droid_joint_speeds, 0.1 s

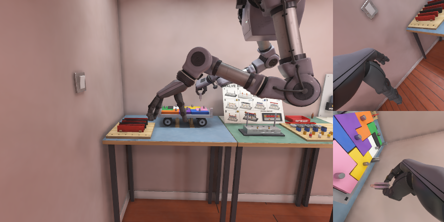R joints -41 37 113 -32 -45 34, 302 -507 186, 8 -64 -76, 100 7 5, 4, tips 14 33 124, 21 58 126, 5 45 63, -12 43 56, -28 40 51. L joints -22 7 134 1 -76 0, 340 301 222, -1 9 -100, -100 4 2, 96, tips 15 12 123, 26 -105 124, 5 -106 125, -16 -106 122, -40 -102 103. Torso joints 649. Base. Camera 177 947 415, 25 -94 -24, -97 -26 0

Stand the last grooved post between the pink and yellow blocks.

[-0.12, -0.33, -0.30, -0.56, 0.05, 0.59, 1.00, 0.000, 0.000, 0.000, 0.000, 0.000, 0.000, 0.000, 0.000, 0.000, 0.000, 0.000, 0.000, 0.000, 0.000, 0.000, 0.01, -0.01, 0.00, 0.00, 0.00, -0.01, 0.00, 0.000, 0.000, 0.000, 0.000, 0.000, 0.000, 0.000, 0.000, 0.000, 0.000, 0.000, 0.000, 0.000, 0.000, 0.000, 0.000, 0.000, 0.000, 0.00]
